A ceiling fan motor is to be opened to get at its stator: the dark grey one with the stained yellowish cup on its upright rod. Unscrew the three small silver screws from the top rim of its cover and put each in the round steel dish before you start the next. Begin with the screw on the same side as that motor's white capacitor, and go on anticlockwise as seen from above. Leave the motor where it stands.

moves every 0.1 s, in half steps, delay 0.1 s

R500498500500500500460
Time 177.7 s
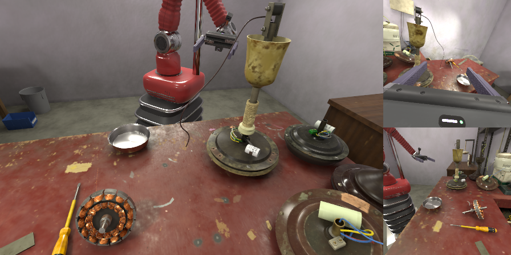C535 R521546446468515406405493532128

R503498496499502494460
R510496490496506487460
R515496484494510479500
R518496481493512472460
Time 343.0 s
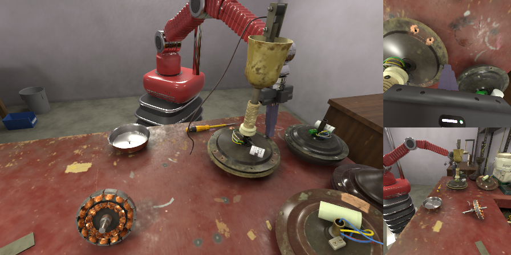C535 R574604392509597480590501544000

R507490485
R504496489
hold
R502498500
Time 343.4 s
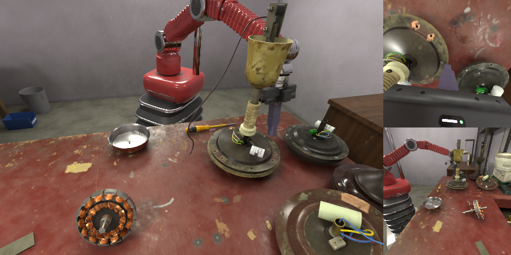C535 R575602390509598480590501544000

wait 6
R498500500
R498502500
R498506500
R500510500
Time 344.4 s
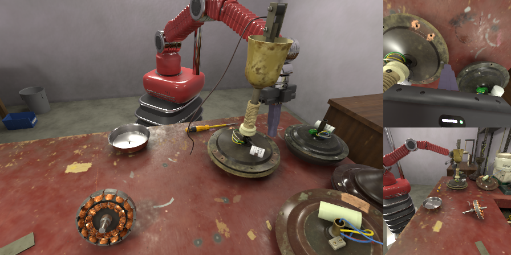C535 R575603389509597480590501544000

R496508497
R492502497
R489498502
R490498510
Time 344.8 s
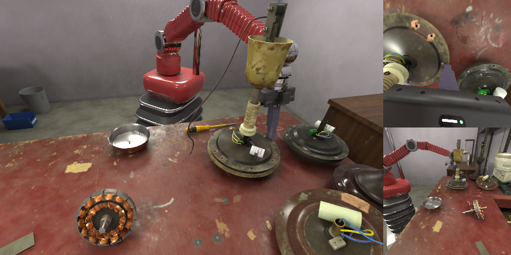C535 R574604389509598480590500544000

R489498514
R489498514
R496498511
R503498505
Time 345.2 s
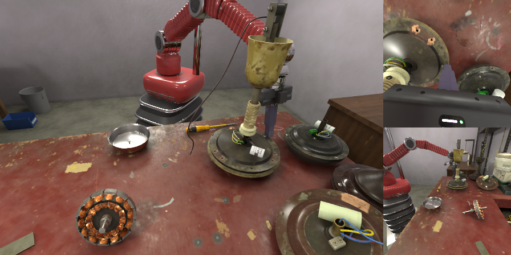C535 R573604391510597480590500544000

R510498492
R512496480
R505498483
R497498491
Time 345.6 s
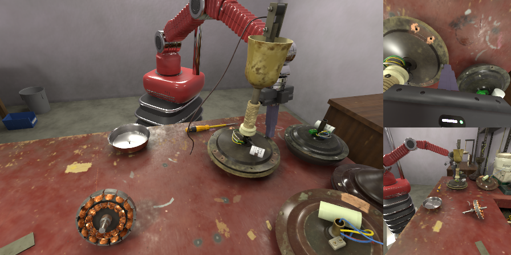C535 R574604390509598480590501544000

R491498503
R490498510
R489498514
R489498514
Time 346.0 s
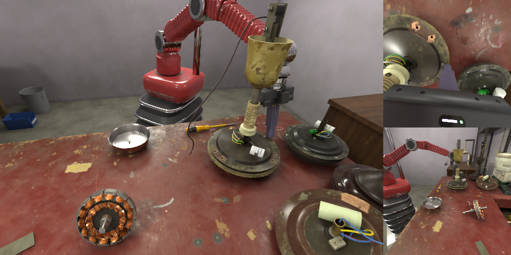C535 R573604390510597480590500544000

R496500511
R503498507
R504492503
R504484501
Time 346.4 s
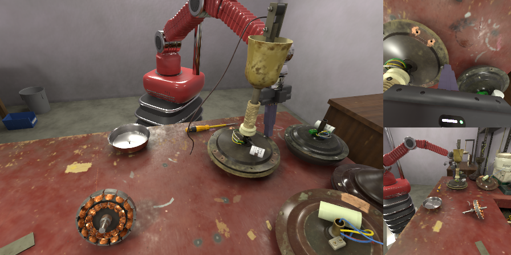C535 R573604392509597480590501544000

R505484493
R506486487
R504494489
hold
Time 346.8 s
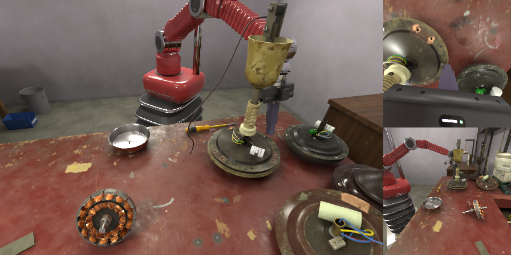C535 R574602391509598480590501544000

R502498500
hold
hold
hold
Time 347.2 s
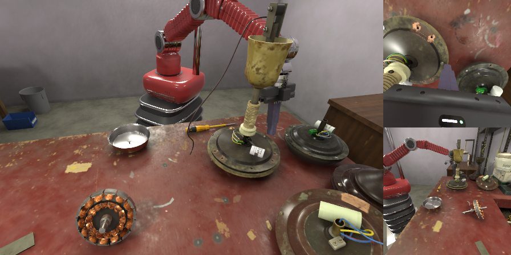C535 R574602390509597480590501544000

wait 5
R500496498496508499515
R498496498492516501500
R498494498489522502500
R496494499487528502500
R496492497486530502500
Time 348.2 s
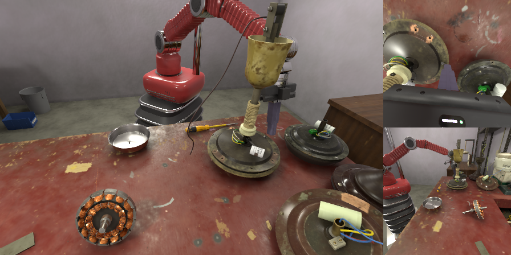C535 R574601390506596474594503533001

R498492498484532501500
R496494497485534504500
R496492499485534504500
R494492499483534503500
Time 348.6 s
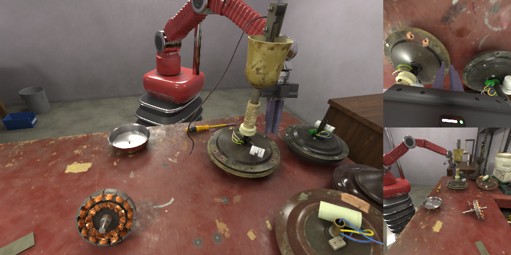C535 R573600389497593463599507510015

R494492499483532503500
R494494499484532501500
R494498499486534502500
R492500497483534503500
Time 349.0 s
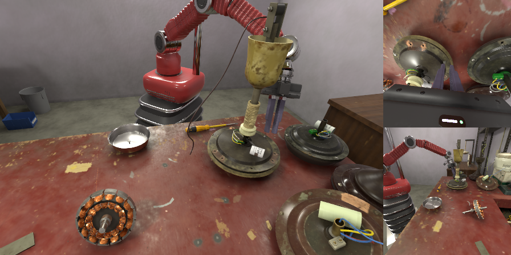C535 R573599389488589455599508489015

R492502497483534503500
R490502498483532503500
R490502498486532502500
R492502501486532502500
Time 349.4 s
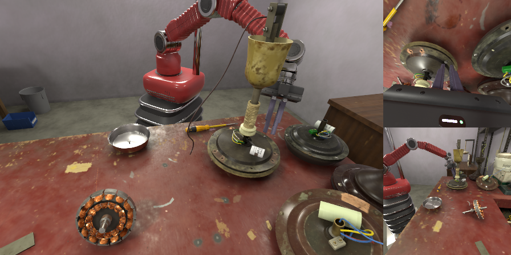C535 R570600389474582450593506463015

R490500498485532504500
R492502499485530504500
R494502499487526502500
R496500501489520502500
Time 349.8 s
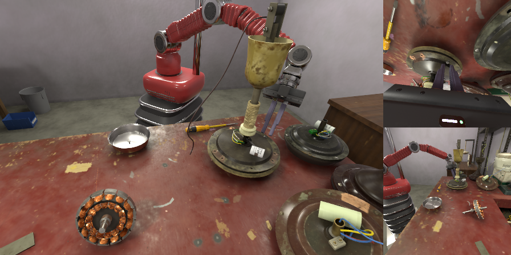C535 R569601388462577449582503443015

R496500501492516501500
hold
R498498500498504500500
hold
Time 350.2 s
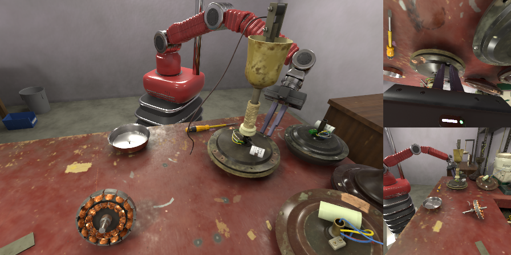C535 R568601388457574449576500435015

hold
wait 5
R500502500
R502504500
R502506502
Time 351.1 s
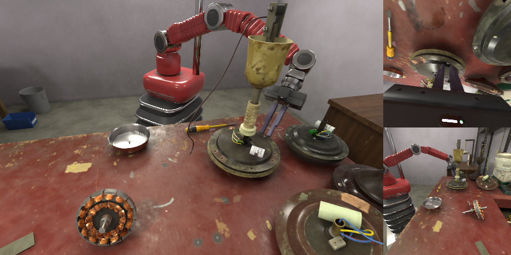C535 R568602388457574449576500435015

R502506502
R500504500
R500502500
hold
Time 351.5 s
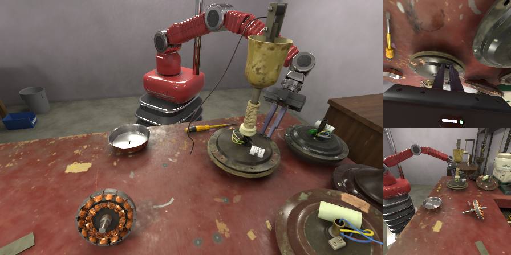C535 R568603389457574449576500435015

hold
hold
R500498500500500500496
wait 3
R500498500500500500497
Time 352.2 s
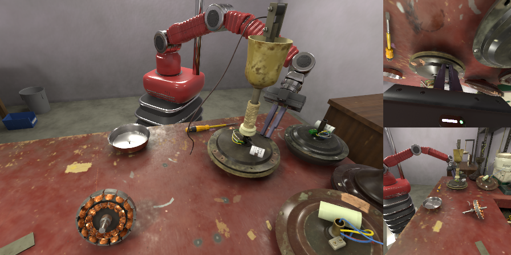C535 R568603389457574449576500435011

hold
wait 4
R500494500
R500490500
R500486500
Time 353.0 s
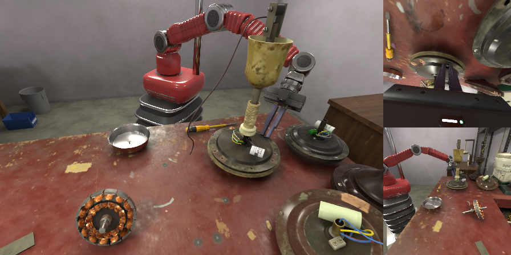C535 R568603389457574449576500435010

R500482500
R500476500
R500472502
R500480502
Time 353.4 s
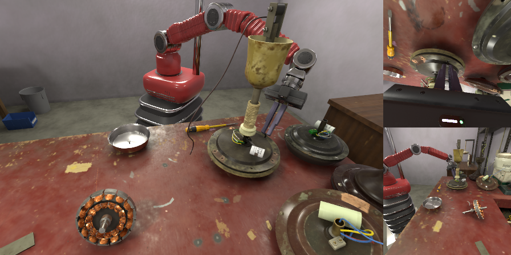C535 R568599388457574449576500435010

hold
hold
hold
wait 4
R504484521502500502500
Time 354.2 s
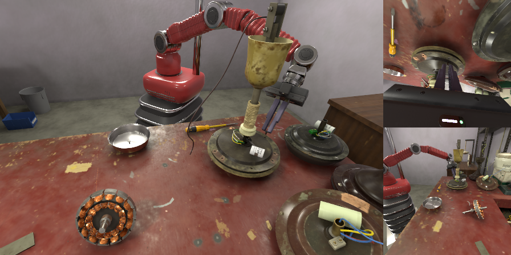C535 R568597389457574449576500435010

R503470543502498502500
R484458560501496504500
R454456565505496505500
R428460563505496507500
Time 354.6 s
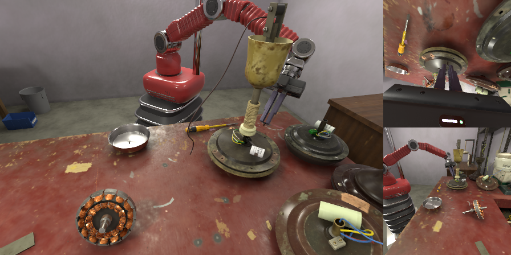C535 R565591399456574449578503437010

R410466551505498505500
R396474537
R390480526502504502500
R388488513500504500500
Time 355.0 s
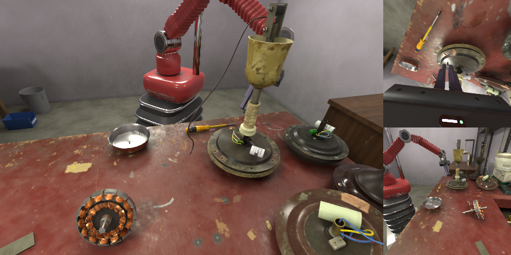C535 R545585407454574450578506438010

R388494503498506500500
R387496495496506497500
R390502491496506497500
R389502487496506497500
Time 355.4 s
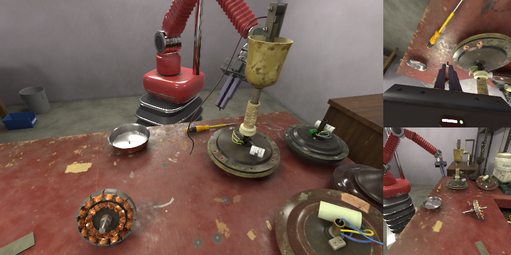C535 R522585407454573450576503435010

R389506485498506498500
R390506481496506497500
R392508481496506497500
R392508481
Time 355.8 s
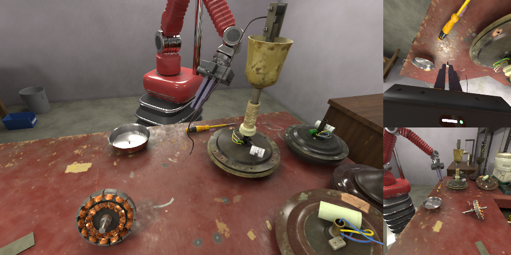C535 R500587403454573450574500432010

R392510481498502498500
R392512481
R391512483498502500500
R391514485
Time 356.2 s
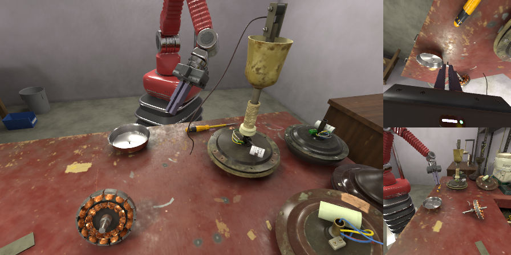C535 R477590399454574450573499431010

R391514487500500500500
R390514489502498500500
R392516492
R395524496502498502500
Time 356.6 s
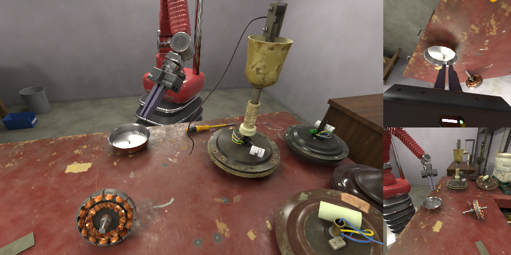C535 R455593397455574450573499432010

R405534500502496502500
R437552501
R469566501
R494566501
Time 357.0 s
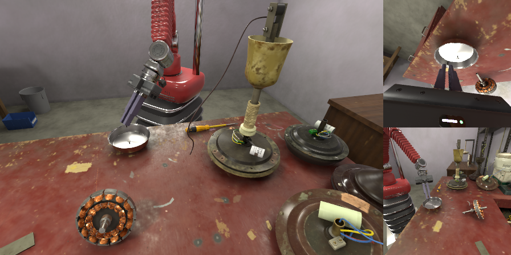C535 R441604397455574450575500433010

R498552502
R502528500
hold
hold
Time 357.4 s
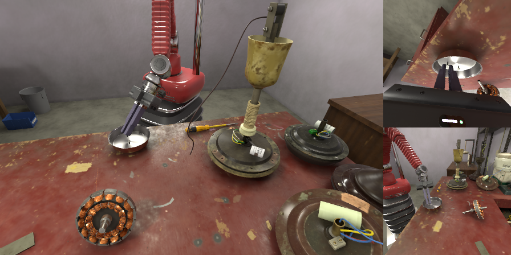C535 R441611397455574450575501433010

hold
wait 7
R500500500
R500502500
hold
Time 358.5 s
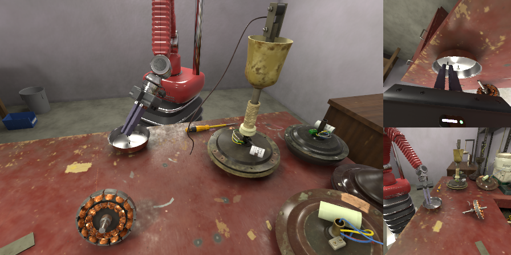C535 R441612397455574450574501433010

hold
hold
R500498502500500500510
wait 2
R500498500
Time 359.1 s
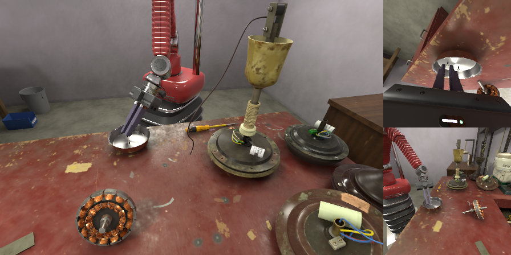C535 R441612397455574450574500433017

hold
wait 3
R502470502
R507444505500500500520
R518422513503504494500
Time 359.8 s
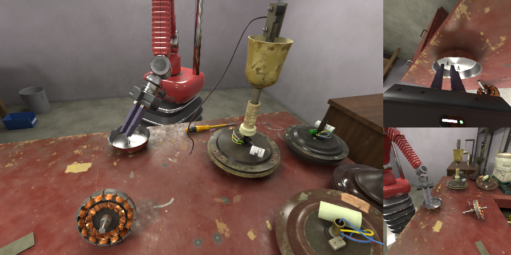C535 R441608397455574450574500433020

R530424524506508489500
R548446531509514481500
R565476536512518476500
R577492536515518470500
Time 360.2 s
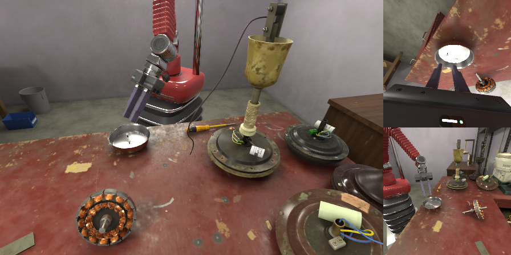C535 R448596402459580457570497428040

R583494535518518469500
R584494529518516467500
R585494527516514466500
R583490524516512466500
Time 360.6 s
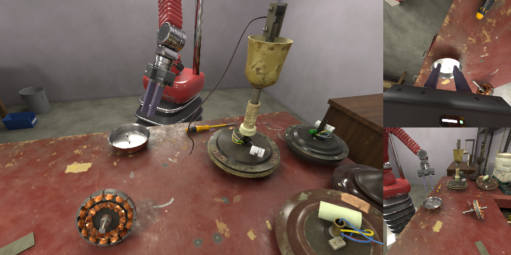C535 R465595408473592470559491420040

R581490522518512467500
R576492517520512467500
R572494517520510467500
R566496515522510467500
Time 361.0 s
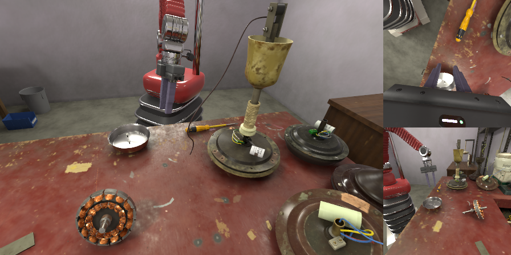C535 R481593413492598483550489414040

R560498516522508467500
R556504516524508468500
R554506515524506468500
R550508515524506468500
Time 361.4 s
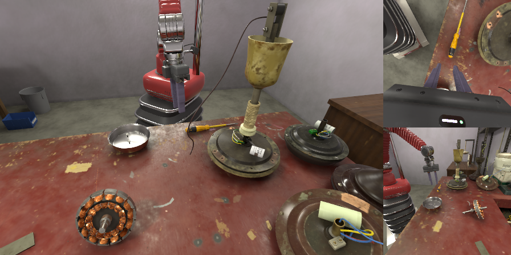C535 R493594416514599499543493410040

R546510514522504467500
R543512511520504467500
R541514511520504467500
R539514509520504467500
